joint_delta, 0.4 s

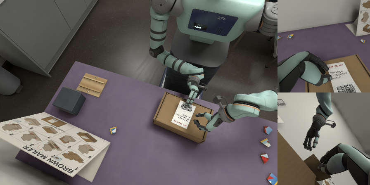R joints 20 5 -57 104 65 79 -125, 455 17 111, 95 -11 -31, 31 3 95, 0, tips 13 35 104, 17 45 105, 4 43 106. L joints 96 60 -86 104 105 -53 102, 526 61 154, -30 -60 -74, -90 -7 43, 10, tips 12 -28 104, 18 -51 105, 3 -51 105. Torso joints 211. Base. Camera 768 -76 850, -36 -19 -91, -34 94 -6

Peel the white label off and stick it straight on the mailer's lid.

R497500495489491506511500t500506498i500496498m500497499 L489386473439415533569501t500500500i500500500m500500500 T501 B500500500
